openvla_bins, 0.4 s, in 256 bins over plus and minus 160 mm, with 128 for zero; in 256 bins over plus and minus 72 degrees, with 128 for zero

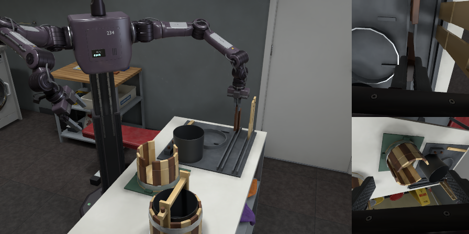R -372 -3 1263, 44 57 70, -3 -77 64, 110. L 336 -47 1780, 1 89 45, 91 17 -37, 9. Base. Camera 1778, -1 -89 -45

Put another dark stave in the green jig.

127 128 128 128 128 128 255 74 121 49 128 149 139 0 128 128 128
